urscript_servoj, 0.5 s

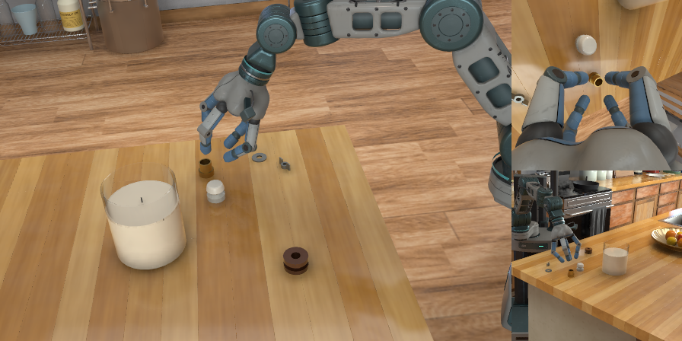R joints 11 -36 30 74 -11 49 39, 716 251 81, 36 31 -88, 93 -12 34, 46, tips 0 -33 158, 33 0 158, 0 32 158, -32 0 158. Torso joints 541. Camera -2 940 720, 55 -60 -58, -77 -64 -6
servoj([0.1926, -0.6312, 0.5205, 1.2837, -0.1916, 0.8488, 0.6791])
rq_move(182)
set_thumb([0.000, -0.033, 0.158])
set_index([0.033, 0.000, 0.158])
set_middle([0.000, 0.032, 0.158])
set_ring([-0.032, 0.000, 0.158])
set_torso([0.541])

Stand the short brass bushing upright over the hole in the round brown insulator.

servoj([0.0849, -0.4872, 0.6759, 1.0352, -0.2153, 1.0512, 0.6951])
set_thumb([0.000, -0.032, 0.158])
set_index([0.032, 0.000, 0.158])
set_middle([0.000, 0.033, 0.158])
set_ring([-0.033, 0.000, 0.158])
